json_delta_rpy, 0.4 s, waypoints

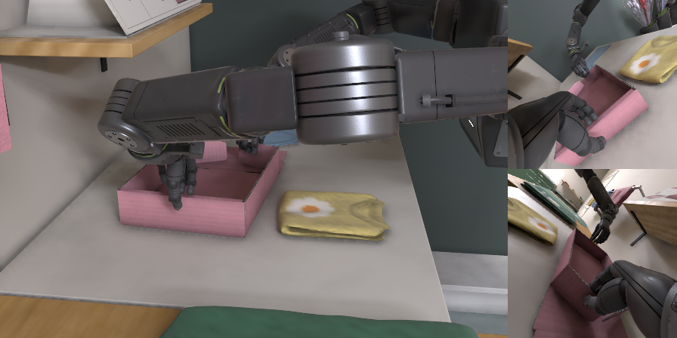R 481 -158 43, 13 28 -95, 40 86 31, 0, tips 13 34 104, 18 45 106, 3 44 106, -10 45 101, -23 40 92. L 547 140 70, -1 -15 -99, 9 98 -15, 27, tips 13 -19 104, 18 -60 105, 4 -59 104, -10 -60 103, -23 -62 91. Base. Camera 326 925 429, 13 -92 -37, -99 -14 -1

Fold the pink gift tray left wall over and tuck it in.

{"right": {"position": {"x": 0.3, "y": 0.6, "z": -1.0}, "rotation": {"roll": 0.0, "pitch": 0.0, "yaw": -0.3}, "thumb": {"thumb_x": 1.3, "thumb_y": 15.2, "thumb_z": -6.1}, "index": {"index_x": -1.4, "index_y": -10.1, "index_z": -3.5}, "middle": {"middle_x": 0.3, "middle_y": -3.1, "middle_z": -1.5}, "ring": {"ring_x": -0.6, "ring_y": -1.3, "ring_z": -0.5}, "little": {"little_x": 0.0, "little_y": -0.1, "little_z": 0.0}}, "left": {"position": {"x": -0.7, "y": 0.9, "z": -11.6}, "rotation": {"roll": 0.7, "pitch": 0.3, "yaw": -0.1}, "grip": 0.35, "thumb": {"thumb_x": -0.1, "thumb_y": -0.1, "thumb_z": 0.0}, "index": {"index_x": -0.4, "index_y": 0.8, "index_z": -0.2}, "middle": {"middle_x": 0.0, "middle_y": -2.9, "middle_z": 3.1}, "ring": {"ring_x": 0.0, "ring_y": -0.1, "ring_z": -0.1}, "little": {"little_x": 0.8, "little_y": 0.8, "little_z": 0.0}}, "base": {"forward": 0.7, "left": 0.0, "turn_left": 0.0}}
